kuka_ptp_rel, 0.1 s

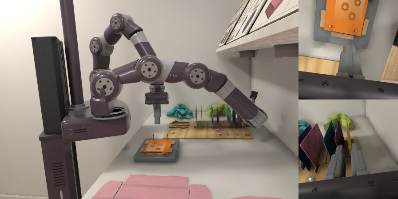R joints 13 73 16 46 -89 -75 -135, 667 -114 90, 42 89 -17, 90 -43 0, 17. L joints -44 5 39 105 29 29 84, 265 -84 100, -11 -23 -97, -91 42 0, 0. Torso joints 659. Base. Camera 13 -1036 356, 22 96 -16, 97 -24 -6

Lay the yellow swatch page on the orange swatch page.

R: PTP_REL {A1 -0.74, A2 0.83, A3 -0.49, A4 -0.82, A5 0.39, A6 0.54, A7 0.49}
